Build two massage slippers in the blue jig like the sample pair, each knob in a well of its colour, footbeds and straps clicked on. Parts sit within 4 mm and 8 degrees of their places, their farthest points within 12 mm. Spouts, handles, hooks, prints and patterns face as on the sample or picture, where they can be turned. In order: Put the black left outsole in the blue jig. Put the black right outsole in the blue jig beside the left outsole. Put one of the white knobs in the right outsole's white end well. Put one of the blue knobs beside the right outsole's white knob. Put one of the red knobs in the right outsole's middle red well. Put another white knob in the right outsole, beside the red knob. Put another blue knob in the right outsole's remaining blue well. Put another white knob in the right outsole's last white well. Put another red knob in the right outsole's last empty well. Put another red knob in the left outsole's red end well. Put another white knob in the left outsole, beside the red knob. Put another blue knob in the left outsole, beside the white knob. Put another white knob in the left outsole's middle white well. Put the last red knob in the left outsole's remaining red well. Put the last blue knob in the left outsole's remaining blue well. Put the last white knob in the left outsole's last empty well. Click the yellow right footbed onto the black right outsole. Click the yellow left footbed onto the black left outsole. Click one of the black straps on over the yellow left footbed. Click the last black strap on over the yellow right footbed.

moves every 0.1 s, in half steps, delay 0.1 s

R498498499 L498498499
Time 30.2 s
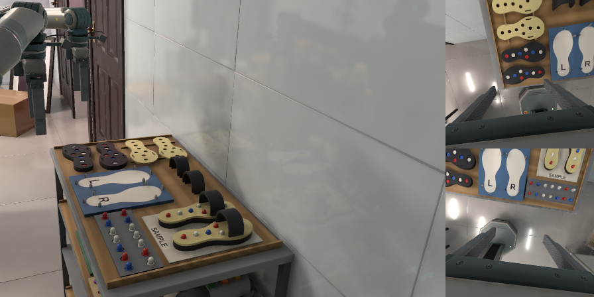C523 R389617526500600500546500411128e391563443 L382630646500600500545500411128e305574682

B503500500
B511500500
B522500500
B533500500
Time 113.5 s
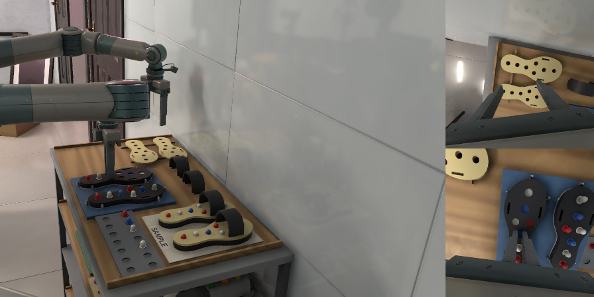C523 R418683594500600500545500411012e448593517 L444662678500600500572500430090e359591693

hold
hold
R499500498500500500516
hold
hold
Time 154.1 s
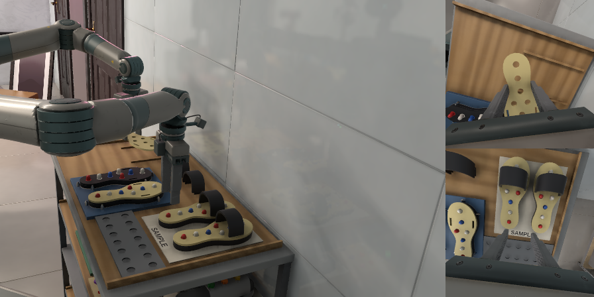C523 R476662525500600500545500411060e432588452 L426670648500600501556500583058e357584694

L483498420498456499500e532490468
L483498420500456500500e533486464
L484498418500454500500e534484462
L484498418500454500500
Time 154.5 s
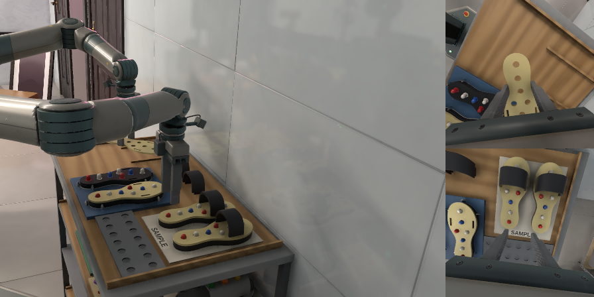C523 R476662525500600500545500411060e432588452 L423670635500600500534500594058e361582690

L483496420498454499500
L483498420498454499500
L485498421498454499500
L484498418500456500500
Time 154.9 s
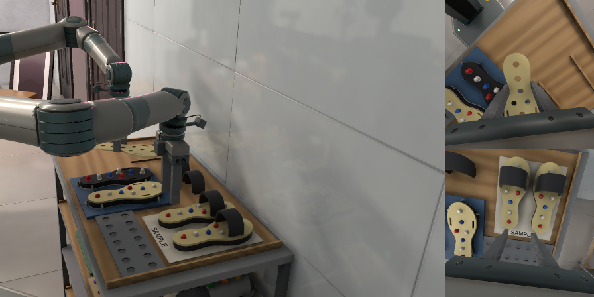C523 R476662525500600500545500411060e432588452 L421669621500600500506500600058e367580683

L484500418500456500500
L483502420500454500500
L485504421498454499500
L484512425498454499500
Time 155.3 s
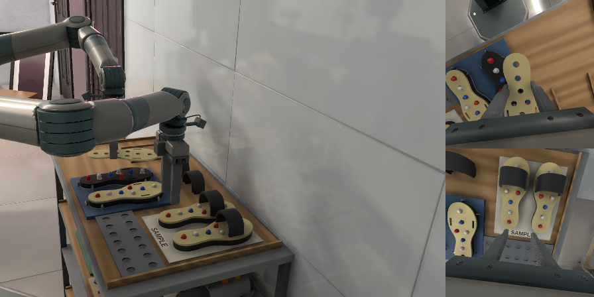C523 R476662525500600500545500411060e432588452 L418670605500600500475500597058e375578672

L485526429498454499500
L487536444500464500500
L491540466500478500500
L496532486
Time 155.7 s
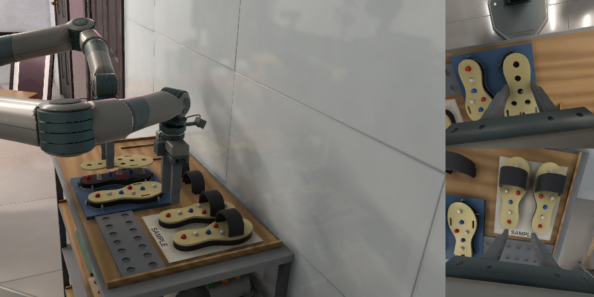C523 R476662525500600500545500411060e432588452 L416675593500600500452500588058e380580664

hold
hold
hold
hold
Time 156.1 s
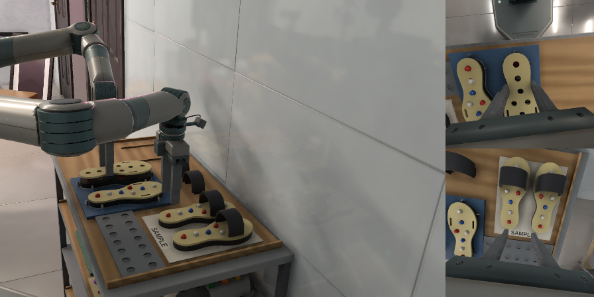C523 R476662525500600500545500411060e432588452 L416678592500600500450500587058e380582664

L498504499e504502495
L498510499e504502495
L498516501
L498520501
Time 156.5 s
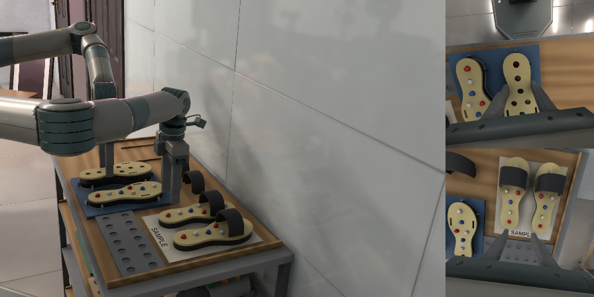C523 R476662525500600500545500411060e432588452 L416680592500600500450500587058e381582663

L498522501
L498522501
L496522501
L496526501
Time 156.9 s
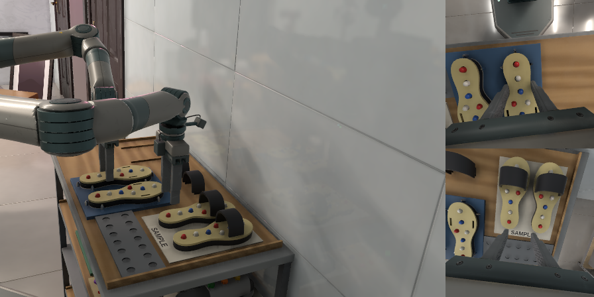C523 R476662525500600500545500411060e432588452 L416683592500600500450500587058e381584663

L496534501
L496540501
hold
hold
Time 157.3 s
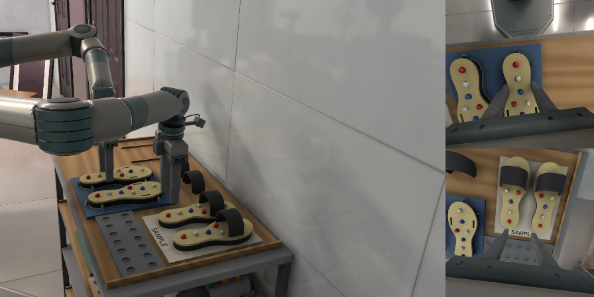C523 R476662525500600500545500411060e432588453 L416683592501600501450500587058e382585663

L498526501
L498516501
L498506501
L498500501
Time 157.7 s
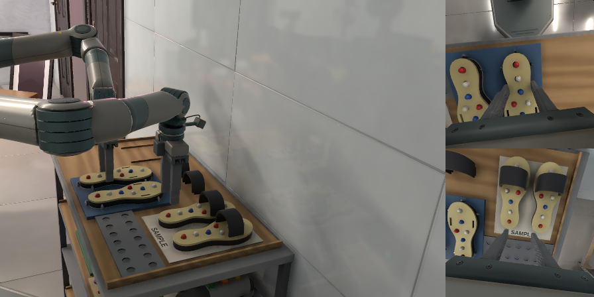C523 R476662525500600500545500411060e432588453 L416683592501600501450500587058e381584663

L498498501
hold
hold
hold
hold
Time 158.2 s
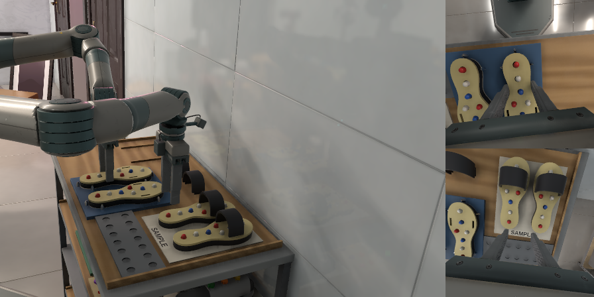C523 R476662525500600500545500411060e432588452 L416683592500600500450500587058e381584663

R497500526500500500540 L496498501500500500528
R495502553500500500540 L496496501
R496506588500500500532 L495476503
R494508609 L493454509
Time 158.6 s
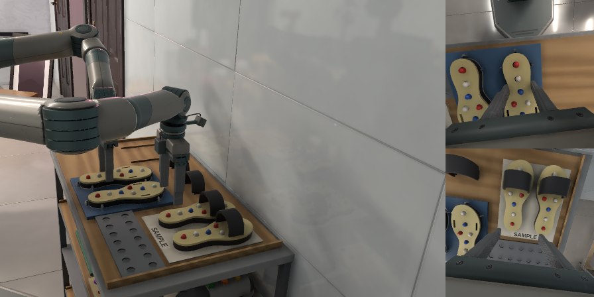C523 R476663533500600500545500411109e435587458 L416682592500600500450500587058e381584663

R495510621 L482436534
R493510627e543494612 L465434563
R493510627 L452446588
R493510629 L444460603
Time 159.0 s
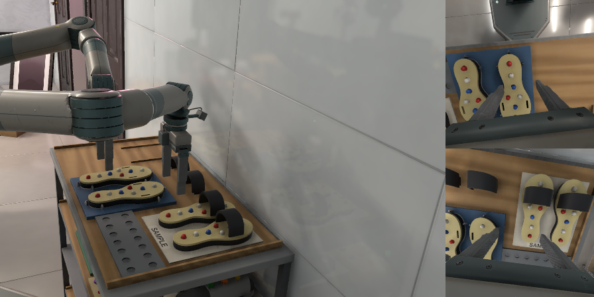C523 R476665555499600500545500411110e443586477 L412672601501600500450500587086e374576672

R496510626 L440470610e422478592
R496510626 L439474612e413480594
R496508626 L439476612e408486590
R495510627 L439478612e402492589
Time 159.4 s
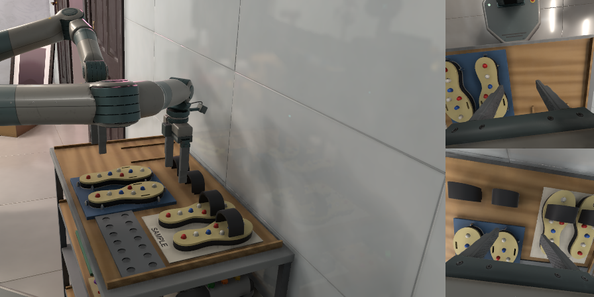C523 R475667577499600500545500411110e447587497 L402667620501600500450501587086e359572689

R495508627 L439476612e397496583
R495510627 L442476608e398498575
R494510625 L449480592e407500563
R496510626 L459486572e427502546
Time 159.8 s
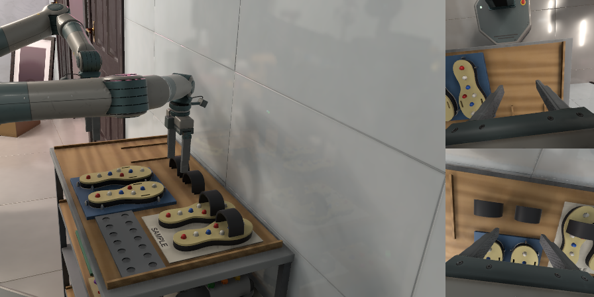C523 R474669599499600499545500411110e447589519 L392663639501600500450501587086e340571703

R496512624 L476492541
R496516617 L489496518
R496520595
R498520566
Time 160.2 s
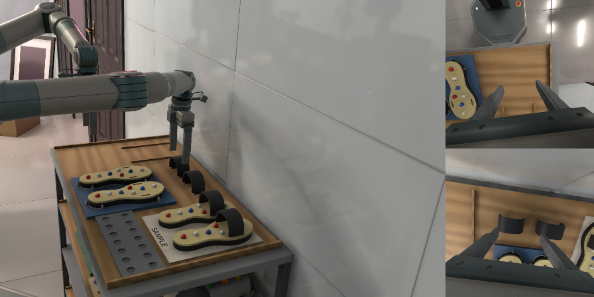C523 R474671618499600499545500411110e444592537 L389662645501600500450500587086e335572706

R498514535
hold
hold
hold
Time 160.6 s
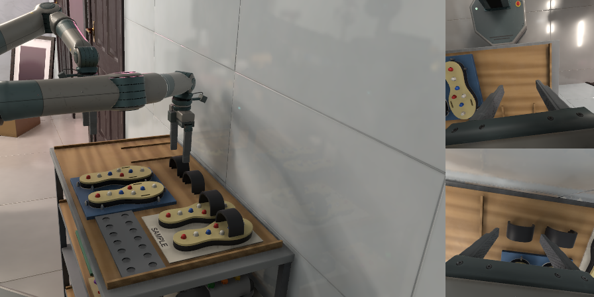C523 R474674625500600500545500411110e441595547 L389662645500600500450500587086e335571706

hold
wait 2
R500500494 L501498496
hold
hold
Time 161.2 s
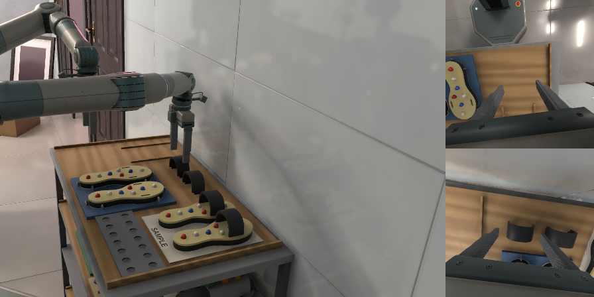C523 R474674625500600500545500411110e441595546 L389662645500600500450500587086e335571706

R499498498
hold
hold
R497514497
R497534497
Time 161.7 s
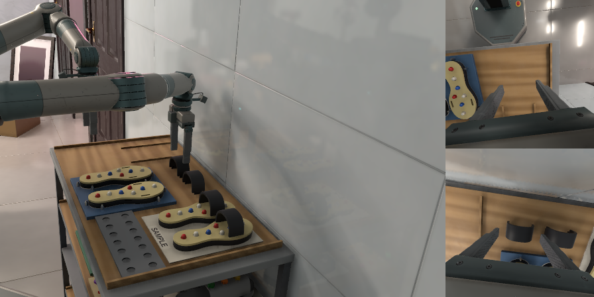C523 R474674625500600500545500411110e441595546 L389662645500600500450500587086e335571706

R497554497500498500500
R499562498
R499552498
R499538498
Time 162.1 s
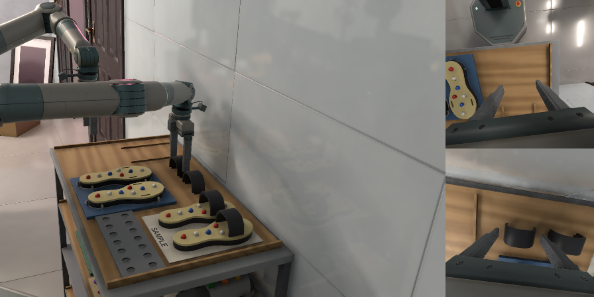C523 R474685625500600500546500411110e441601547 L389662645500600500450500587086e335571706

R499518498
hold
hold
hold
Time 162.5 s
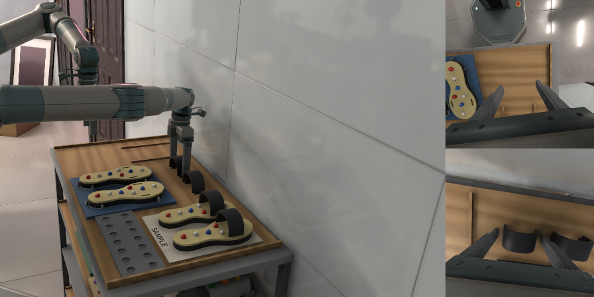C523 R474687625500600500546500411110e441603547 L389662645500600500450500587086e335571706

R499498498501500498460
R499498498500500500460
R499498498500500500460
R499498498500500500490
R499494498500500500490
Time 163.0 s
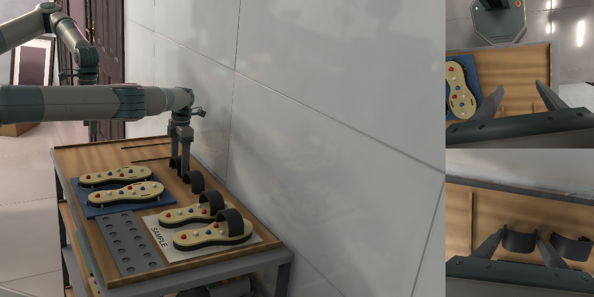C523 R474687625500600500546500411087e441603547 L389662645500600500450500587086e335571706

R499478498500500500490
R497456497
R488434492
R472424482e508450473
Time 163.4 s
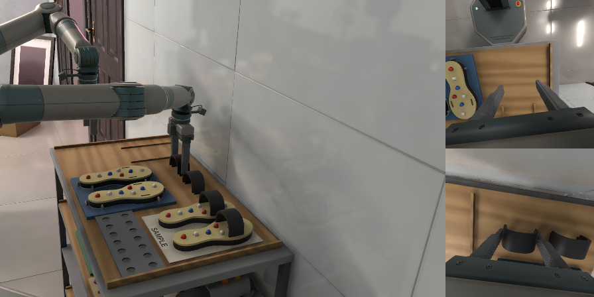C523 R474683625500600500546500411087e442599546 L389662645500600500450500587086e335571706

R443434465e515450448
R417454449e518454430
R399476438499498502500
R392490434
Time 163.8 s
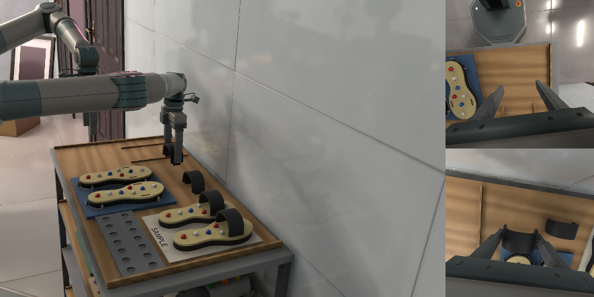C523 R466673620501600500546500411087e444592538 L389662645500600500450500587086e335571706

R390498433499498502500
R390502433499498502500
R393510436
R402518441e505498460
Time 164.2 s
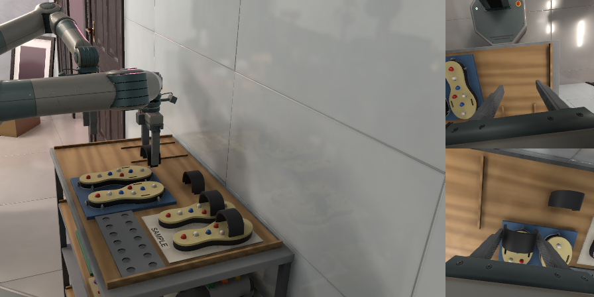C523 R447672609501600500547500412087e446588524 L389662645500600500450500587086e335572706

R431526458
R459526476
R482520489
hold
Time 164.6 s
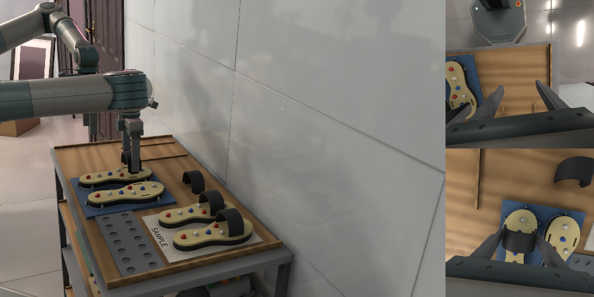C523 R434677601501600500547500412087e447588519 L389662645500600500450500587086e335572706

hold
R498498499
hold
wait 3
R500498500
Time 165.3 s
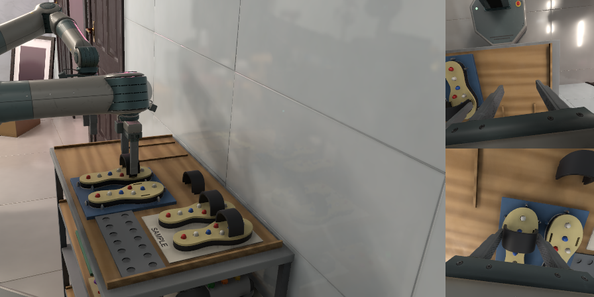C523 R434678601500600500547500412087e447588519 L389662645500600500450500587086e335572706

hold
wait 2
R498500499500498500500
R496502499
R496508499
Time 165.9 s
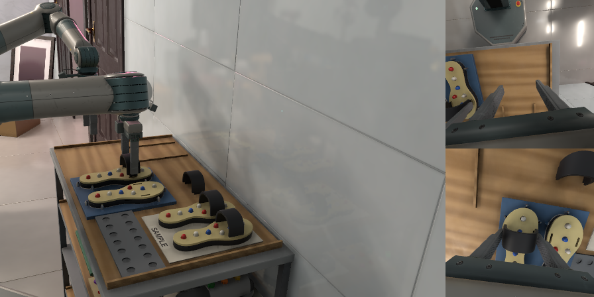C523 R434678601500600500548500412087e447589519 L389662645500600500450500587086e335572706

R496512499
R498516499
R498518499
R499520498
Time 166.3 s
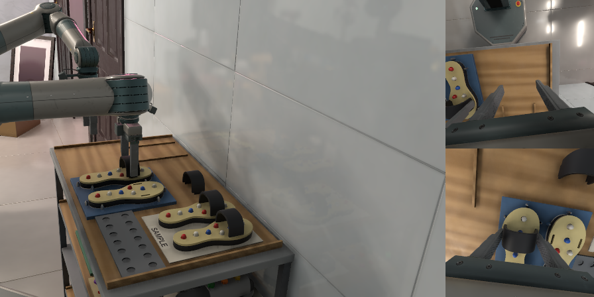C523 R433680601500600500548500412087e447590520 L389662645500600500450500587086e335572706

R498524499
R499532498
R499540498
R499542498
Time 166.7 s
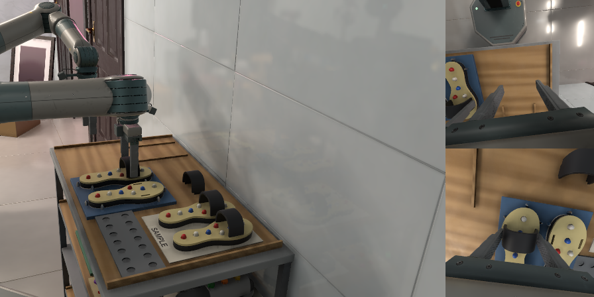C523 R433680601501600500548500412087e447591520 L389662644501600500450500587086e335572706

R499538498
R498528499
R498516499
R498508499 L502498501
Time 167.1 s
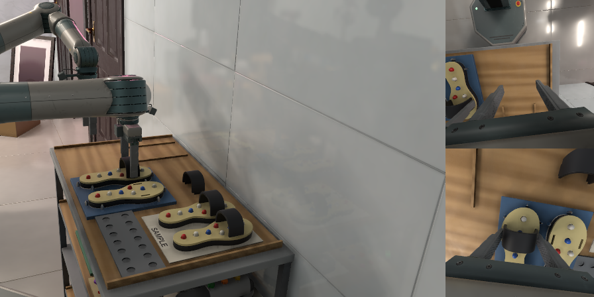C523 R433681601500600500548500412087e447591520 L389662644500600500450500587086e336572706

R498502499
R498500499
hold
hold
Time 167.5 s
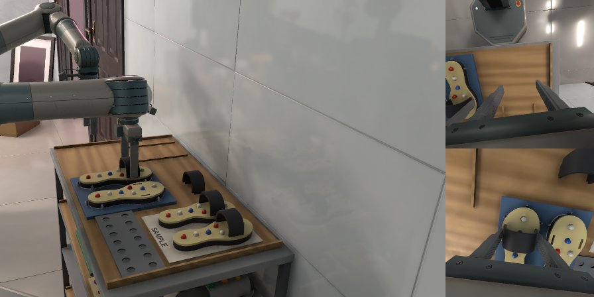C523 R433681601500600500548500412087e447591519 L389662645500600500450500587086e335572706

hold
hold
R498498499500500500500
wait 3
R498498499500500500523
hold
hold
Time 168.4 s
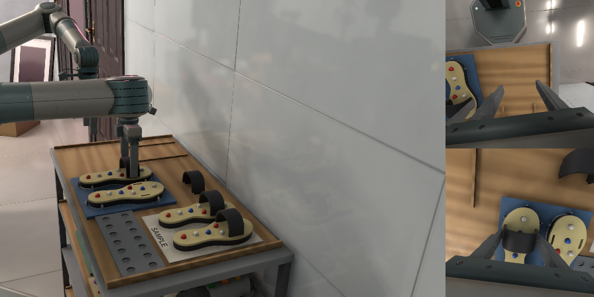C523 R433681601501600500548500412096e447591519 L389662645500600500450500587086e335571706

hold
R499490498
R498470499
R502446499
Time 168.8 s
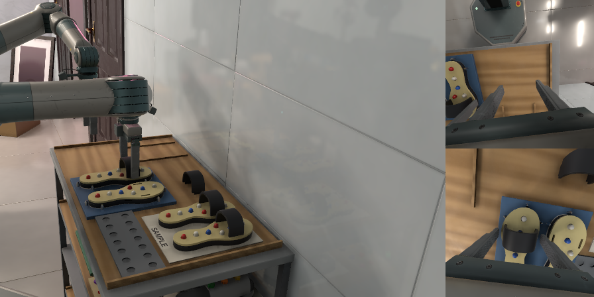C523 R433680601500600500548500412110e447591520 L389662645500600500450500587086e335571706

R509428498
R528424496
R562440493
R593460489500502500500
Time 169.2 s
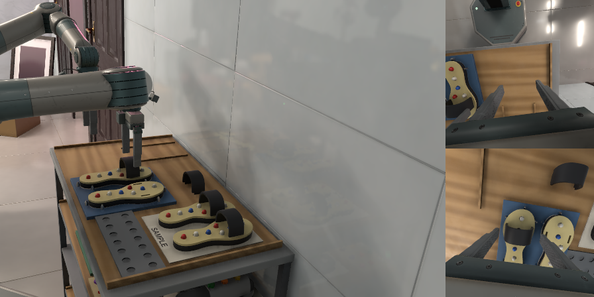C523 R437668601501600500548500412110e447585518 L389662645500600500450500587086e335571706

R612482486
R620492486500502500500e502508494
R623498485500502500500
R623498485
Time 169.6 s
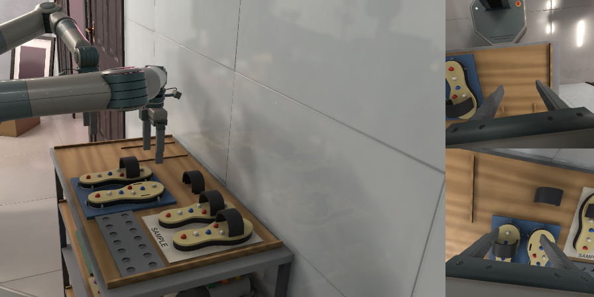C523 R459665599499600500547500412110e447585515 L389662645500600500450500587086e335572706

R620500486501502498500
R618508488
R613524489501502498500
R596540490
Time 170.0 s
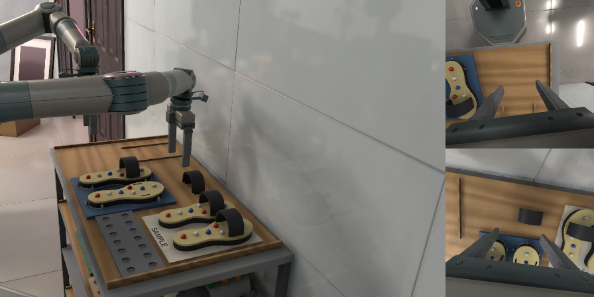C523 R478665597499600500546500411110e447587516 L389662645500600500450500587086e335571706

R565548491501502496500
R533544495
R511526497
hold
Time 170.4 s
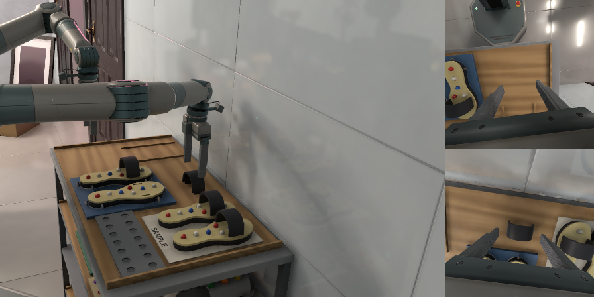C523 R489673595500600500545500411110e448594521 L389662645500600500450500587086e335571706

hold
hold
hold
R496516499
R496534499
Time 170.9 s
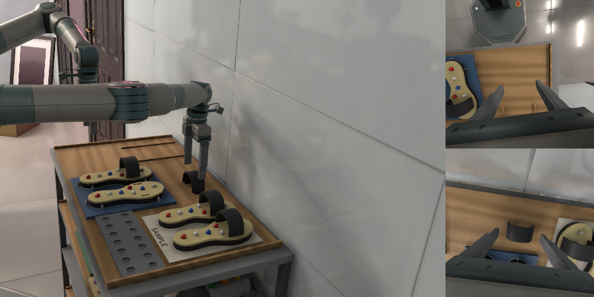C523 R489674596500600500545500411110e448595521 L389662645500600500450500587086e335571706

R495554496
R497562497
R499554498
R498538499
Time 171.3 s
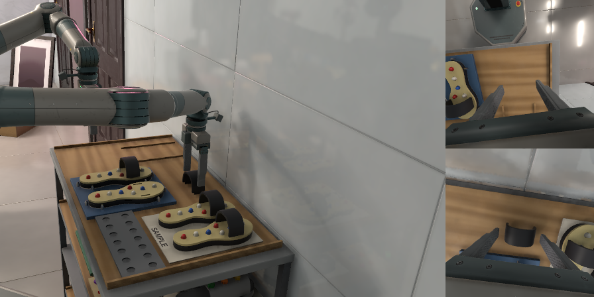C523 R489684595500600500545500411110e448600521 L389662645500600500450500587086e335571706

R498520499500500500500
hold
hold
hold
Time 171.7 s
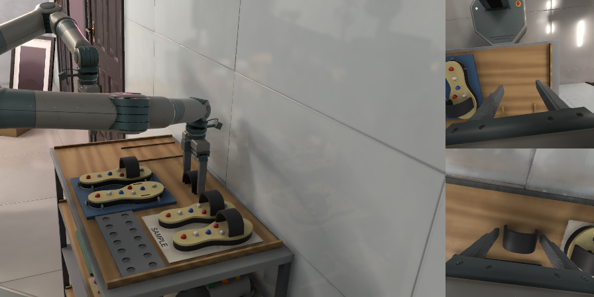C523 R489687595500600500545500411110e448602522 L389662645500600500450500587086e335571706

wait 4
R499496498
hold
hold
R496498499500500500460
R496498499500500500460
R498498499500500500460
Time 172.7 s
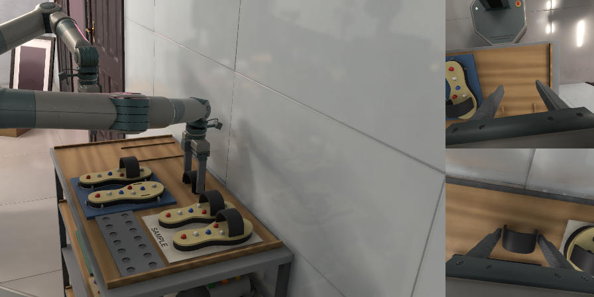C523 R489687595500600500545500411087e448602522 L389662645500600500450500587086e335571706

R499498498500500500490
R499488498500500500490
R498468499500500500490e498480506 Le502504501
R493444496
R482426491
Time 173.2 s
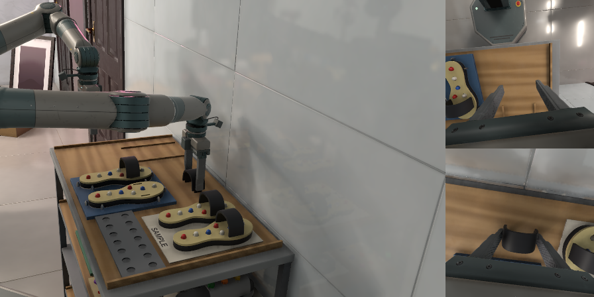C523 R489683595500600500545500411087e448599521 L389662645500600500450500587086e335572706

R458428473
R431444458
R406466442
R396484435
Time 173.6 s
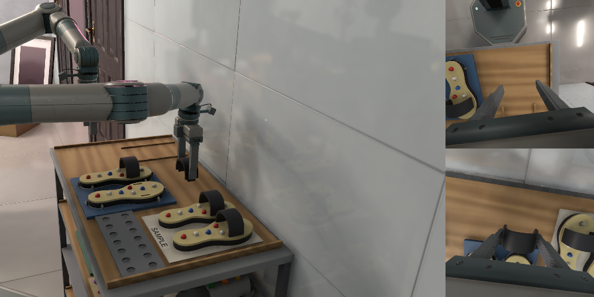C523 R479673589501600500545500411087e448591510 L389662645500600500450500587086e335572706

R391494432
R391500432e493486423
R392504434
R395512437
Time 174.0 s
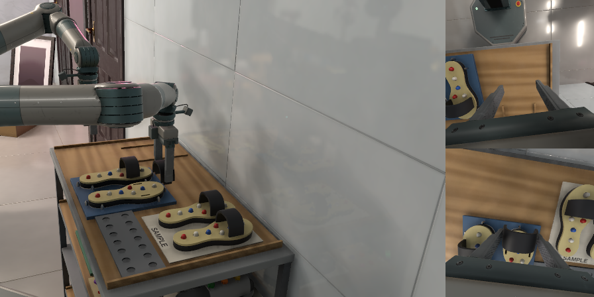C523 R460672578501600500545500411087e447588494 L389662645500600500450500587086e335572706

R415522449
R445528468
R473526484
hold
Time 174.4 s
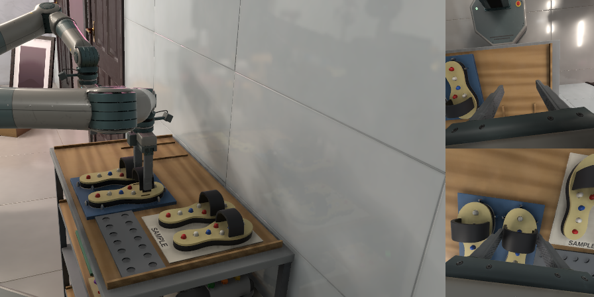C523 R449676571500600500545500411087e446589488 L389662644500600500450500587086e335572706

hold
hold
hold
R498500499500498500500
R498502501
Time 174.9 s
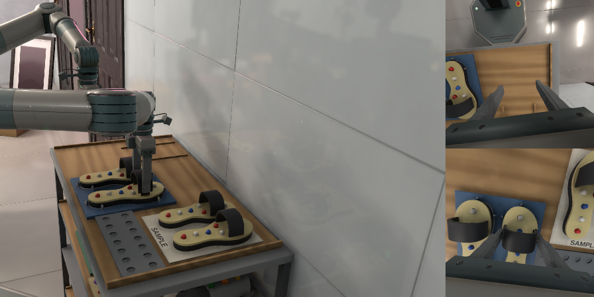C523 R449678570500600500546500411087e446591487 L389662645500600500450500587086e335572706

R498508501
R498510499
R498514499
R498516499
